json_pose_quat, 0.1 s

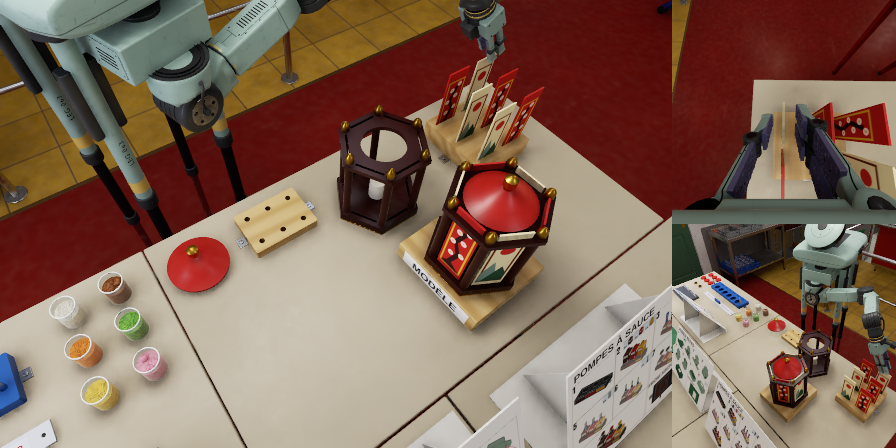R 652 554 240, 16 50 -85, 95 -30 1, 29. Base. Camera 929 -416 902, -32 44 -84, 79 61 2
{"arm": {"position": [0.652, 0.554, 0.240], "rotation": [0.160, -0.775, -0.570, -0.222], "gripper": 0.029}, "base": [0.000, 0.000, 0.000]}

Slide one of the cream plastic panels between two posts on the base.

{"arm": {"position": [0.652, 0.555, 0.222]}}
